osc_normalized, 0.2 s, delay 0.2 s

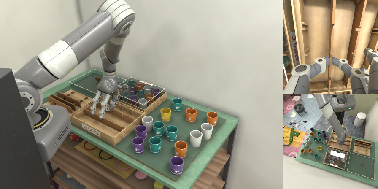R 525 -95 76, -10 7 -99, -90 42 12, 0, tips 0 -12 175, 30 95 176, 0 10 177, -30 95 176. Base. Camera -530 -535 835, 83 21 -52, 22 -98 -5

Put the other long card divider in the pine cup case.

[-0.001, 0.001, -0.021, -0.005, 0.003, 0.001, 1.00, 0.000, 0.000, 0.000, 0.000, 0.000, 0.000, 0.000, 0.000, 0.000, 0.000, 0.000, 0.000, 0.000, 0.000, 0.000]
